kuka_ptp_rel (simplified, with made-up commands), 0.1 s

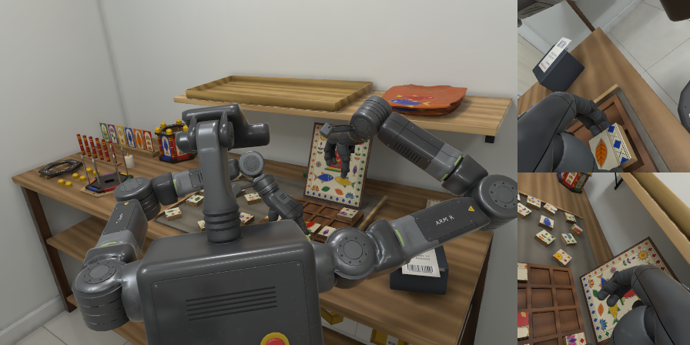R joints 144 82 -88 124 91 -81 34, 449 -322 1010, 17 3 -99, 97 17 17, 54, tips 15 12 124, 24 81 126, 6 82 125, -10 40 66, -22 39 59. L joints 108 2 -82 89 121 -72 -48, 360 -157 859, -1 -2 -100, 69 73 -2, 44, tips 15 -16 125, 24 -75 125, 6 -75 125, -10 -42 56, -22 -42 51. Torso joints 125. Base. Camera -518 -19 1450, 91 -8 -40, -13 -99 -9

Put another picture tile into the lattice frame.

R: GRIP(53.8)
L: PTP_REL {A1 -0.27, A2 0.02, A3 -0.17, A4 -0.01, A5 -0.20, A6 0.12, A7 -0.16}
L: GRIP(28.8)
